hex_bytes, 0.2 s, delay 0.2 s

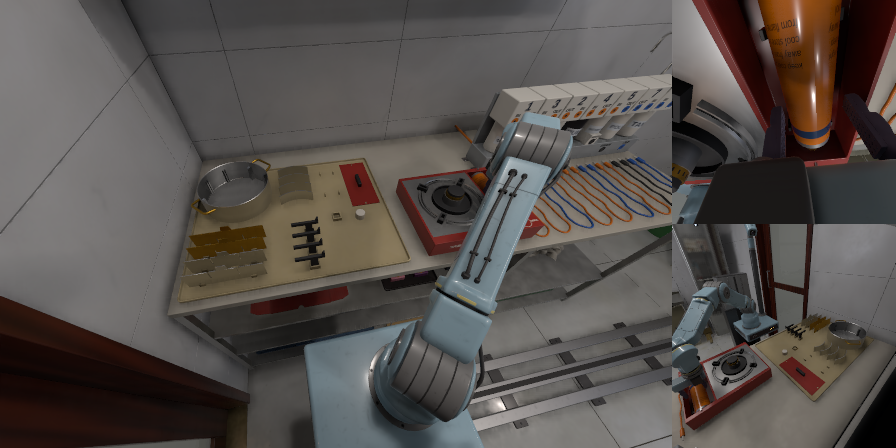R 517 574 626, 0 100 0, 98 0 20, 59. Base. Head -12 51. Camera 648, 0 77 64, 100 0 0

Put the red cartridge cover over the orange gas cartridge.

8B969076C80080080091F800800800800800
